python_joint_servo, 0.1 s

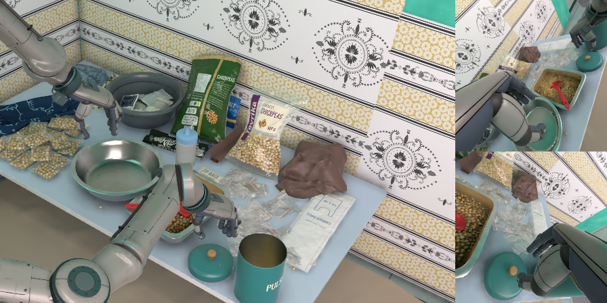R joints 64 19 109 68 -121 -71 63, 687 -27 114, 0 1 -100, 99 14 0, 40, tips 15 20 122, 21 75 123, 4 75 122, -12 75 119, -28 78 107. L joints 166 4 -3 129 40 0 -45, 498 215 265, 0 0 -100, -100 0 0, 48, tips 15 -16 122, 21 -79 123, 4 -79 123, -13 -79 119, -27 -81 107. Torso joints 384. Camera 224 -919 1095, 38 70 -60, 91 -41 9
right.servo_j([1.116, 0.333, 1.903, 1.186, -2.114, -1.241, 1.108])
right.gripper.move(0.040)
right.move_thumb(0.015, 0.020, 0.122)
right.move_index(0.021, 0.075, 0.123)
right.move_middle(0.004, 0.075, 0.122)
right.move_ring(-0.012, 0.075, 0.119)
right.move_little(-0.028, 0.078, 0.107)
left.servo_j([2.903, 0.067, -0.052, 2.257, 0.696, -0.001, -0.779])
left.gripper.move(0.048)
left.move_thumb(0.015, -0.016, 0.122)
left.move_index(0.021, -0.079, 0.123)
left.move_middle(0.004, -0.079, 0.123)
left.move_ring(-0.013, -0.079, 0.119)
left.move_little(-0.027, -0.081, 0.107)
torso.move(0.384)

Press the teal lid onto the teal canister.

right.servo_j([1.079, 0.311, 1.901, 1.128, -2.160, -1.166, 1.076])
right.move_thumb(0.015, 0.019, 0.123)
right.move_middle(0.004, 0.075, 0.123)
right.move_little(-0.028, 0.077, 0.107)
left.gripper.move(0.049)
left.move_middle(0.004, -0.080, 0.123)
left.move_ring(-0.012, -0.079, 0.119)
